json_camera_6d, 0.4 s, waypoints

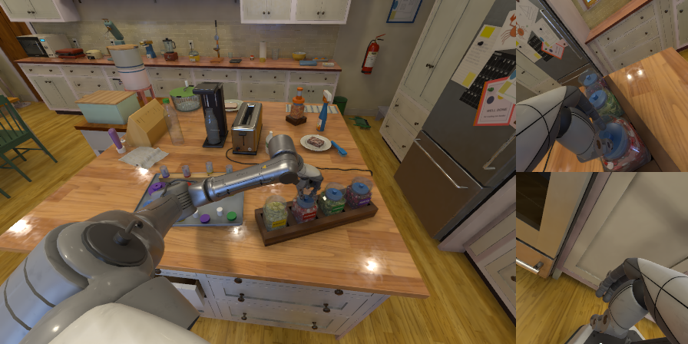R 220 1072 476, 0 76 65, -23 63 -74, 30, tips 15 28 134, 25 74 135, 6 74 135, -11 74 131. L 178 84 727, 0 77 64, -95 19 -23, 8, tips 16 -34 134, 17 -68 136, 7 -47 76, -11 -44 68. Base. Head 35 40. Camera 1598, 0 -76 -64
{"right": {"position": [0.220, 1.072, 0.476], "rotation": [0.974, 0.148, -0.172, -0.227, 0.632, -0.741], "gripper": 0.030, "thumb": [0.015, 0.028, 0.134], "index": [0.025, 0.074, 0.135], "middle": [0.006, 0.074, 0.135], "ring": [-0.011, 0.074, 0.131]}, "left": {"position": [0.178, 0.084, 0.727], "rotation": [0.299, 0.615, -0.730, -0.954, 0.192, -0.229], "gripper": 0.008, "thumb": [0.016, -0.034, 0.134], "index": [0.017, -0.068, 0.136], "middle": [0.007, -0.047, 0.076], "ring": [-0.011, -0.044, 0.068]}, "base": [0.000, 0.000, 0.000], "head": [0.612, 0.699]}

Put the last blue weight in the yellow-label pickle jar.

{"right": {"position": [0.220, 1.072, 0.476], "rotation": [0.974, 0.148, -0.173, -0.228, 0.632, -0.741], "gripper": 0.030, "thumb": [0.015, 0.028, 0.134], "index": [0.025, 0.074, 0.135], "middle": [0.006, 0.074, 0.135], "ring": [-0.011, 0.074, 0.131]}, "left": {"position": [0.178, 0.054, 0.701], "rotation": [0.299, 0.614, -0.731, -0.954, 0.191, -0.229], "gripper": 0.008, "thumb": [0.016, -0.034, 0.134], "index": [0.016, -0.068, 0.136], "middle": [0.006, -0.047, 0.080], "ring": [-0.011, -0.044, 0.071]}, "base": [0.000, 0.000, 0.000], "head": [0.611, 0.699]}
